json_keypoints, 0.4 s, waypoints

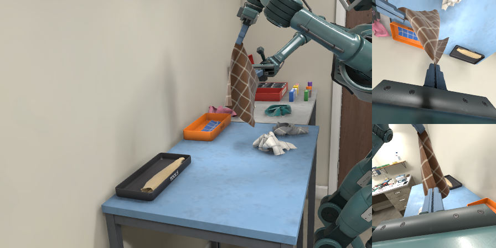R 465 -56 261, 16 98 -9, 99 -17 -1, 2. L 484 83 414, 44 4 -90, -12 99 -1, 2. Base. Camera 124 1398 499, 40 -87 -28, -92 -40 -7
{"right": {"points": [445.4, -173.7, 271.1, 454.4, -54.0, 261.0, 475.9, -57.6, 260.7]}, "left": {"points": [431.5, 78.0, 521.7, 482.7, 93.7, 413.7, 485.2, 72.1, 414.0]}, "base": [0.0, 0.0, 0.000]}

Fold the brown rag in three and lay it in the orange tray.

{"right": {"points": [447.1, -161.5, 253.5, 450.9, -41.4, 245.4, 470.8, -43.7, 245.2]}, "left": {"points": [416.0, 89.7, 512.1, 488.7, 87.6, 416.1, 486.5, 67.7, 417.0]}, "base": [0.0, 0.2, 0.000]}
